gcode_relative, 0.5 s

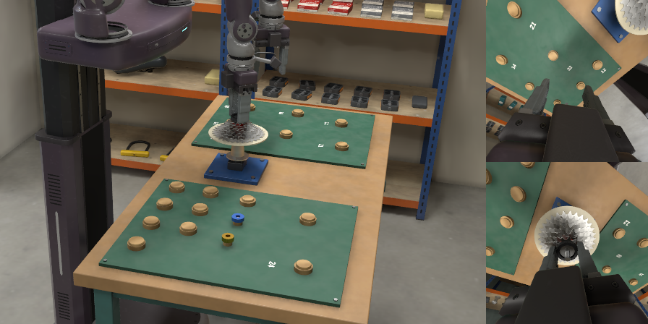R 342 -23 150, 0 0 -100, -70 72 0, 40. L 345 217 197, 1 0 -100, -83 -56 -1, 67. Base. Camera 863 -1600 793, -28 86 -42, 95 32 4

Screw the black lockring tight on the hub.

T1 G91 G1 X0.1 Y-0.1 Z-0.3 A-0.2 B-0.1 C11.5 S54.9
